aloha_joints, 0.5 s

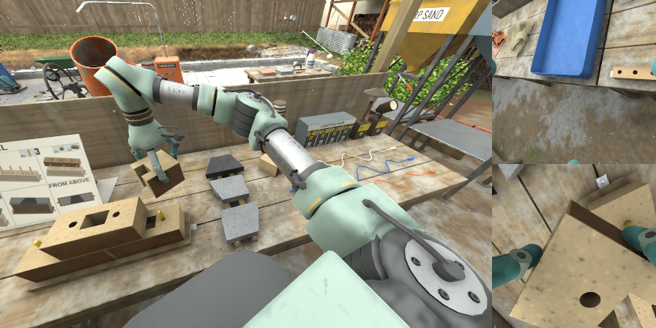R joints 96 12 -76 75 -138 133 87, 546 -26 1039, 0 0 -100, -32 95 0, 90, tips 0 -40 146, 55 23 148, -55 23 147. L joints 119 -5 79 131 83 104 118, 373 572 1167, 67 47 -57, 37 -88 -29, 142, tips 0 82 146, 71 -41 147, -71 -41 147. Torso joints 331. Base. Head -33 41. Camera 91 -37 1374, 63 -41 -66, -55 -84 1
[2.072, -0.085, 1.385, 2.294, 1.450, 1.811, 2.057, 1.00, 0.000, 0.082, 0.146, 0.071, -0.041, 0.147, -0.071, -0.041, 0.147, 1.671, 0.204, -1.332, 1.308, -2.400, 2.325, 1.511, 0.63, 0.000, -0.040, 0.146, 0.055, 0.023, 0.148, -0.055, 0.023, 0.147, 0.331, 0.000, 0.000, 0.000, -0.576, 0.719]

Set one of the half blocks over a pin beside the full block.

[2.074, -0.084, 1.385, 2.295, 1.449, 1.811, 2.056, 1.00, 0.000, 0.083, 0.146, 0.070, -0.041, 0.147, -0.071, -0.041, 0.147, 1.611, 0.254, -1.265, 1.615, -2.412, 2.385, 2.147, 0.52, 0.000, -0.029, 0.143, 0.008, 0.009, 0.138, -0.008, 0.010, 0.138, 0.330, 0.000, 0.000, 0.000, -0.575, 0.719]
